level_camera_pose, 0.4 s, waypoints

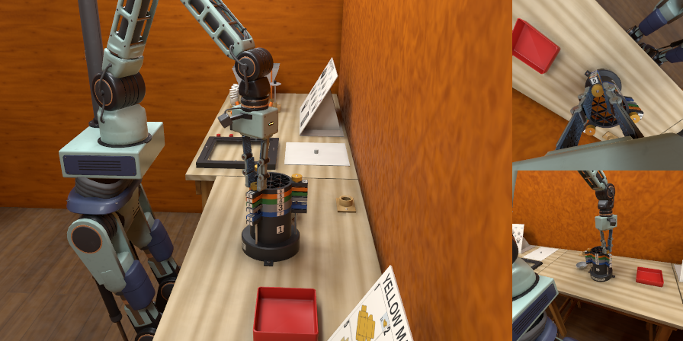R -5 498 1114, 0 100 0, -76 0 65, 24. Base. Camera 718, 0 39 92, 100 1 0
R499625528500600500424500565024 B500500500

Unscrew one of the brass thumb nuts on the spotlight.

R499625528501600499403501477015
